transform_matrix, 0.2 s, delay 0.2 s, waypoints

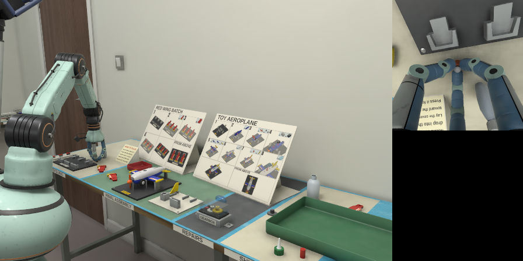R 416 371 22, 1 0 -100, 66 75 1, 8, tips 0 -12 147, 10 6 147, -10 5 147. Base. Camera -476 -1157 518, 72 67 -21, 68 -73 -2
matrix: -0.748 0.663 0.008 0.416 0.663 0.748 0.000 0.371 -0.006 0.006 -1.000 0.022; gripper: 0.008; thumb: 0.000 -0.012 0.147; index: 0.010 0.006 0.147; middle: -0.010 0.005 0.147
base: 0.000 0.000 0.000

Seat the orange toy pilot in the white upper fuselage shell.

matrix: -0.748 0.663 -0.006 0.416 0.663 0.748 0.001 0.371 0.005 -0.004 -1.000 0.034; gripper: 0.000; thumb: 0.000 -0.008 0.144; index: 0.004 0.002 0.143; middle: -0.003 0.002 0.143
